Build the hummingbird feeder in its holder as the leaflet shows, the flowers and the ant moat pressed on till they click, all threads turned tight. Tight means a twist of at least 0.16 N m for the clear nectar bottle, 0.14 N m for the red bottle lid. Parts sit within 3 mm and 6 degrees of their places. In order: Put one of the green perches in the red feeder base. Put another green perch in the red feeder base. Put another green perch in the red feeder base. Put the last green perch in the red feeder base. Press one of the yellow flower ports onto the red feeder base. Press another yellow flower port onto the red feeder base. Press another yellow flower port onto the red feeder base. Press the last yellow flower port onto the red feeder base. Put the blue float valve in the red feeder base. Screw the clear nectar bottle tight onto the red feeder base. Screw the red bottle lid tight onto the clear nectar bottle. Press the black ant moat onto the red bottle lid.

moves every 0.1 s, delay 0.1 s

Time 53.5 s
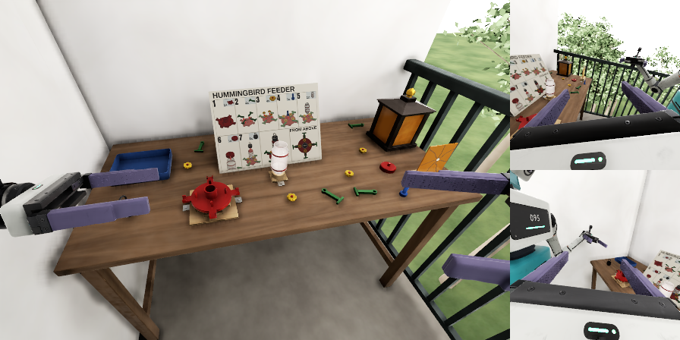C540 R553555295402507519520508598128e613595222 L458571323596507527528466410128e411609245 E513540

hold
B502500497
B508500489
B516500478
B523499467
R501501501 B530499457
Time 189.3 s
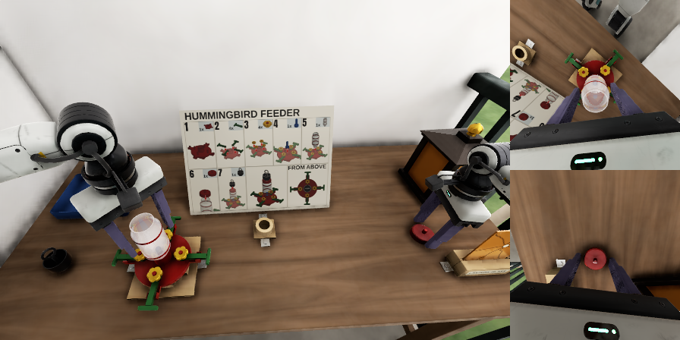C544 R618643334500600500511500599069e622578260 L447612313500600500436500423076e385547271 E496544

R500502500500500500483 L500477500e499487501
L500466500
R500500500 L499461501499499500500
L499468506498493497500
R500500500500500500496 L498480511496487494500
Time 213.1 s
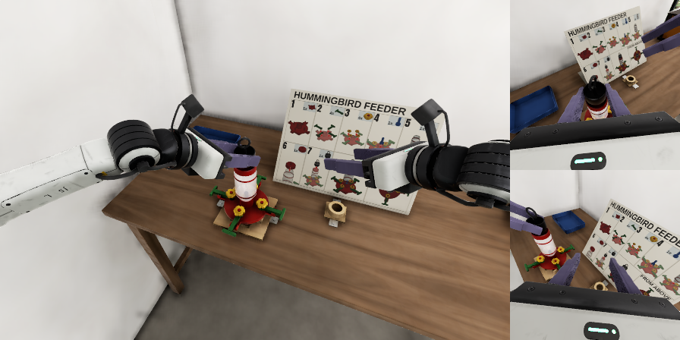C544 R551588350467558575591500541072e635546256 L498591357560555558570500428049e395561277 E496544

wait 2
L500507500499500501500
L499512500499500502500
L499517499498500502500
L498521499497500503500
L498521499496500503500
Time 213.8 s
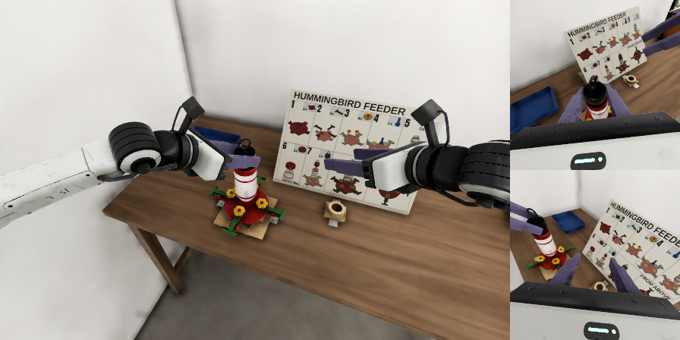C544 R551588350467557575591500541072e635546256 L499591357560555558569501428049e395562277 E496544

L499521499
hold
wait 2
L499513500497500502500
L500506500498500501500
L500500501499499500500
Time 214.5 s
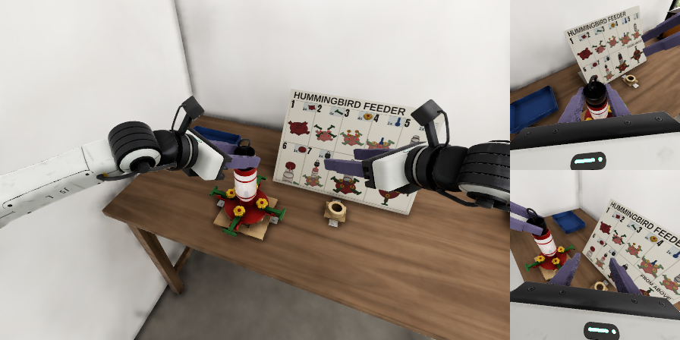C544 R551588350467558575591500541072e635546256 L498591357560555558569500428049e395561277 E496544

L500495501500500500500
L500494500
hold
L500497500
hold
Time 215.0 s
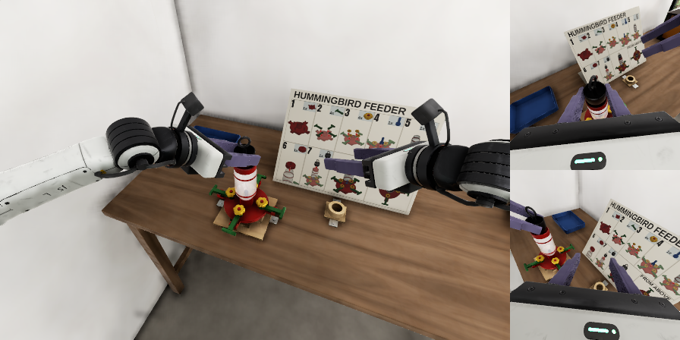C544 R551587350467558575591500541072e635546256 L498590356560556558569500428049e395561277 E496544

hold
L500499500
hold
hold
L500502500
L500505500500500500519
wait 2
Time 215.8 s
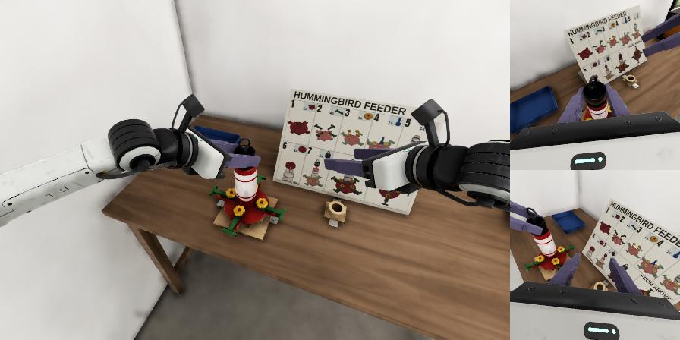C544 R551588350467558575591500541072e635546256 L499591357560556557569500428049e395561277 E496544

hold
hold
hold
L499501499
L493496493
L485491486e483493488
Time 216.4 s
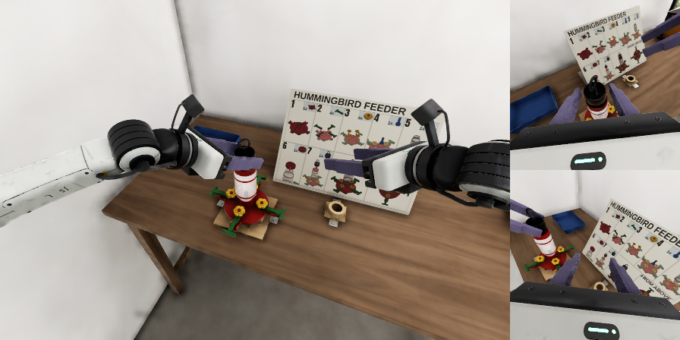C544 R551588350467558575591500541072e635546256 L498591356560555558569500428068e395561277 E496544

L478490477500502500500e474489480
L475494470500505500500e470488473
L476506467500511500500
L479518465499516501500
L480524465499518501500
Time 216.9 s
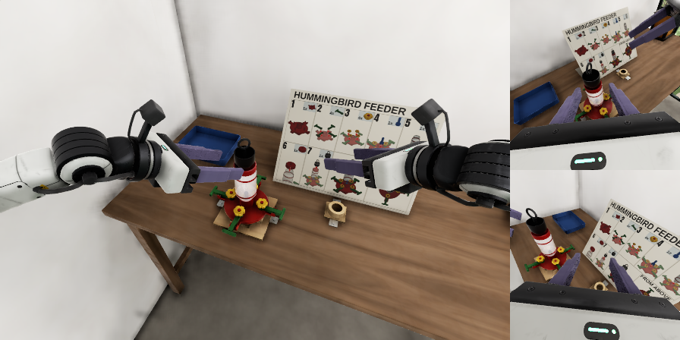C544 R551588350467558575591500541072e635546256 L487589343565555553563500422068e382556265 E496544

L481524465499518501500
L480524466500518501500
L481523467500518500500
L485518473500515500500
L490513481500511501500
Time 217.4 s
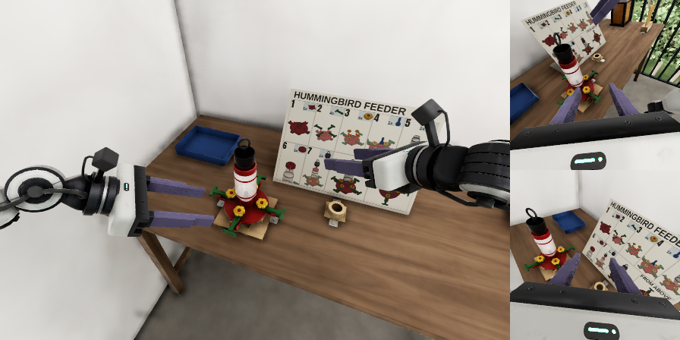C544 R551588350467558575591500541072e635546256 L476602324577557528534500406068e373556250 E496544

L495507490
L498502497499502500500
hold
L501500500500500500500
L501500500
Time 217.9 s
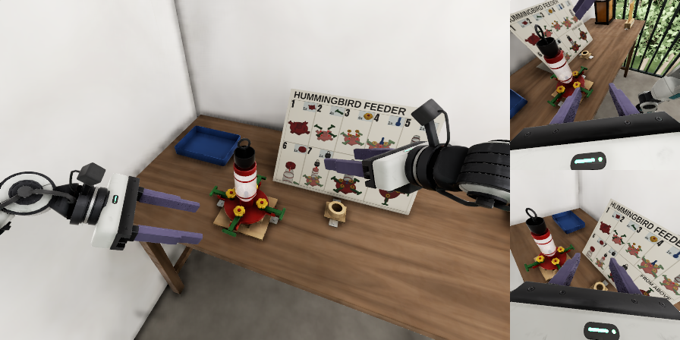C544 R551588350467558575591500541072e635546256 L473605319580557520524500403068e373557247 E496544

hold
hold
hold
hold
hold
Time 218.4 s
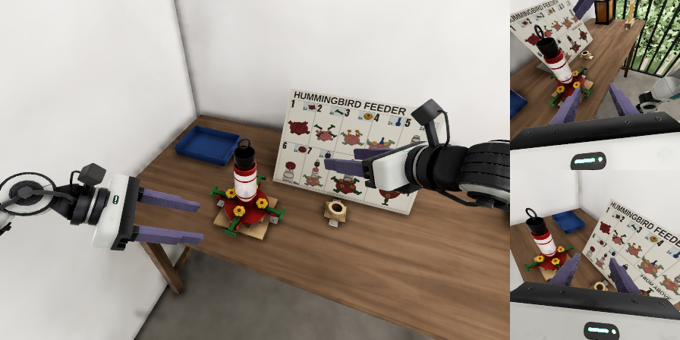C544 R551588350467558575591500541072e635546256 L473605319580557520524500403068e373557247 E496544

hold
hold
hold
hold
hold
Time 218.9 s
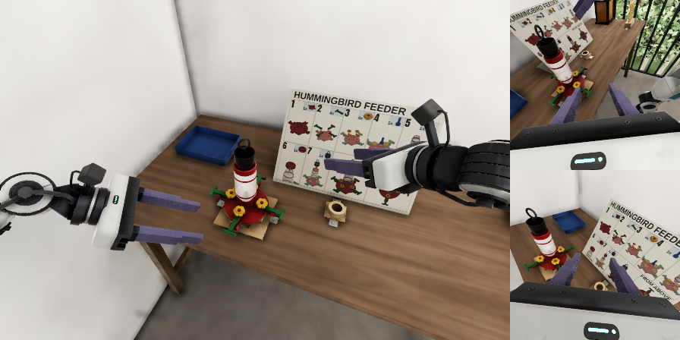C544 R551588350467558575591500541072e635546256 L473605319580557520524500403068e373557247 E496544

done
